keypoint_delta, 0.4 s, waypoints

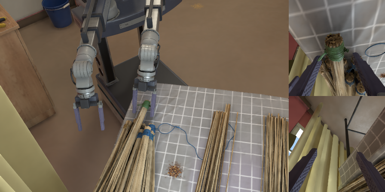R -304 920 714, -1 90 -44, 100 0 -3, 80. L -97 912 770, -16 86 -47, 95 0 -33, 64. Camera 951, -7 73 68, 99 10 0

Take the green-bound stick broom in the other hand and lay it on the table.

R500499500500501500500501500 L500499500462501513538501487
